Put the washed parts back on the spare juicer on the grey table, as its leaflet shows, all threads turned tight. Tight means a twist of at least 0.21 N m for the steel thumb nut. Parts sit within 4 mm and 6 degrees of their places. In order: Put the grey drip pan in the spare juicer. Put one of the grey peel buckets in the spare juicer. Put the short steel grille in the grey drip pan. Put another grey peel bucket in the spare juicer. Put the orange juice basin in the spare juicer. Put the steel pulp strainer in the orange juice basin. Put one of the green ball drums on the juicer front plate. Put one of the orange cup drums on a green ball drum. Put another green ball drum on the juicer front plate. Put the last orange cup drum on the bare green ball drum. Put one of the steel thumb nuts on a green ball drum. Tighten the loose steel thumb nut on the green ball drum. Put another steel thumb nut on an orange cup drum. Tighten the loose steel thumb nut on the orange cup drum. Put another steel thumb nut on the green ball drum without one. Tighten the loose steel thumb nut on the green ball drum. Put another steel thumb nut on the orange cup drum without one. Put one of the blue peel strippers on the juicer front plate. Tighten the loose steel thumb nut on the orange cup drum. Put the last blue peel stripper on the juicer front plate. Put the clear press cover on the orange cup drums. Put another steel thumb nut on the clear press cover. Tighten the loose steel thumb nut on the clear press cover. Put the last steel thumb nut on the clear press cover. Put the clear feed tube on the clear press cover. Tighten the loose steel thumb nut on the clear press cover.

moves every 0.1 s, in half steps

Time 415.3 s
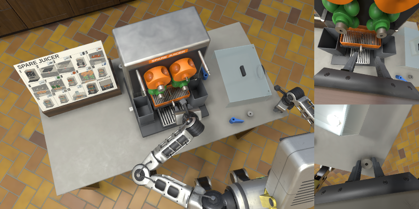C570 R671855368500600500566500575031e702795304 L529789349488577562599502517050e485776272

R500450502 L562536502480536522500
R496430500500504504500 L580548502472546528500
R490424500500518510500 L590554502470554530500
R482432500500532520500 L592554502470558528500
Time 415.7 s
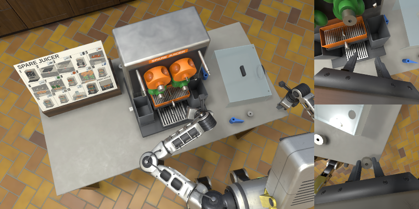C570 R670841368497600500570502571031e705792304 L545798349490586550596521482050e494777285

R472444500498546528500 L592554500470560526500
R466454498496558534500 L592554500472560522500
R462456498492562538500 L592554500472562520500
R462456498490560540500 L592554500472564516500
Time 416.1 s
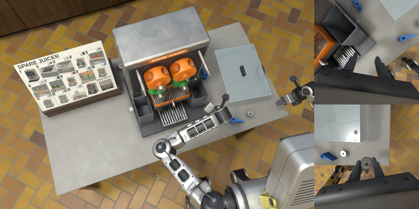C570 R663830368473596504590524537031e706793302 L565811349493594534572528436050e508778298

R462456500484560540500 L594554502472564512500
R462456500480558542500 L594554502474564510500
R462456500476556542500 L592554500474566508500
R464454498472554542500 L592552500476566504500
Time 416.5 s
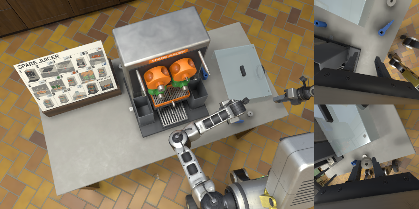C570 R654820368447585509584553491031e705797299 L586823350497599515529515406050e525779307

R464454498468550542500 L586552502478562502500
R464454498466548544500 L576554500480556500500
R464452500462544544500 L552558500488538498500
R466452498458542544500 L528558500494520498500
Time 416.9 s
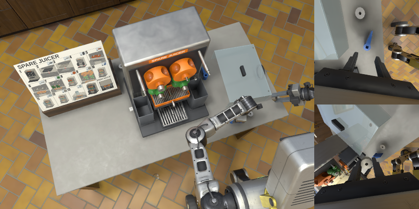C570 R647810368426566512552568449031e702802297 L602835350499600501490501401050e542781309

R466452498456538544500 L510548502498508498500
R466452498454534546500 L502534500
R466450500452530546500 L500518500
R466450498450526546500
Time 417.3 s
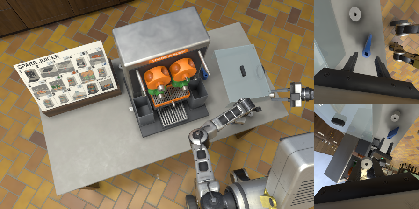C570 R639799368411542515512555417031e697807295 L604843350500600500486500401050e545784308

R468450498448522546500
R470450498446518546500
R470452498446514546500
R472454498448510544500
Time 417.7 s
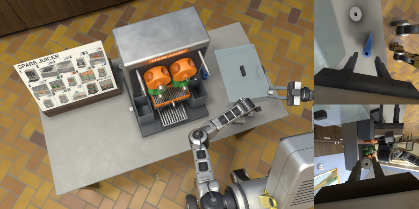C570 R632788367403516516486517402031e690811294 L604843350500600500486500401050e545784308

R478464498460506534500
R486474498472502524500
R494486500486500512500
R498496500
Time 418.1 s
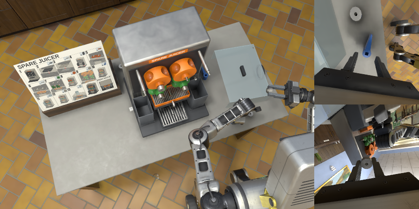C570 R629782367401501517483491402031e687813293 L604843350500600500486500401050e545784308

hold
hold
L500506498
L500514498
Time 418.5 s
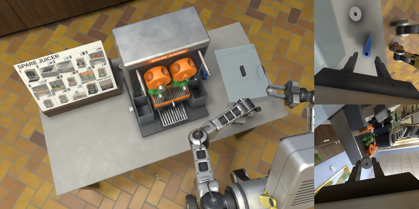C570 R629782367401501517483491402031e687813293 L604844350500600500486500401050e545784308

L498524498
L500532498500502500500
L500530498
L500524498e504504498
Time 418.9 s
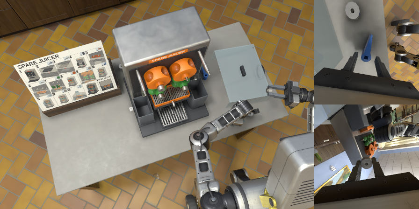C570 R629782367401501517483491402031e687813293 L603850349500600500485500401050e546786307

L500518500e502500500
L500512500
hold
hold
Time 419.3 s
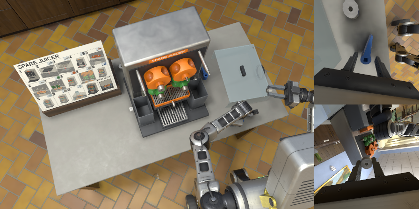C570 R629782367401501517483491402031e687813293 L603852349500600500485500401050e546787307

L500500500500500500460
L500500500500500500460
L500500500500500500460
hold
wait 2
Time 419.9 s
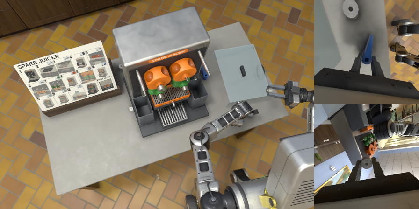C570 R629782367401501517483491402031e687813293 L603852349500600500485500401027e546787307

L500490500
L500476500
R500500500 L498452500
L496432500502498498500
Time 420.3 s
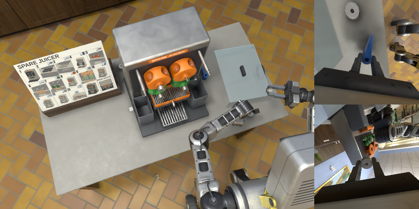C570 R629782367401501517483491402031e687813293 L603847349500600500485500401027e544785308

L486418500506496488500
L472416498512496476500
L456416494520492464500
L446418492526488454500
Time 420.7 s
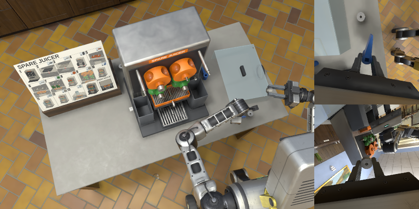C570 R629782367401501517483491402031e687813293 L597828349517598511491512401027e527782306

L440418492528488448500
L440418492526490446500
L440416492526492446500
L438414492526492444500e403502394
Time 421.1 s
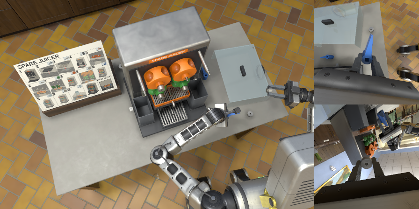C570 R629782367401501517483491402031e687813293 L584810347551580532508533406027e501785287

L436412490524492444500
L436412490524492444500
L436412490522494442500
L434410490522496442500
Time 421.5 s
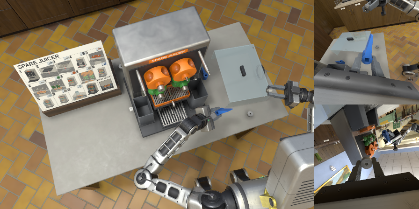C570 R629782367401501517483491402031e687813293 L570790344576545547529541413027e485784264

L432410490522496444500
L432414492522496446500
L444432494518496456500
L462454498512498470500
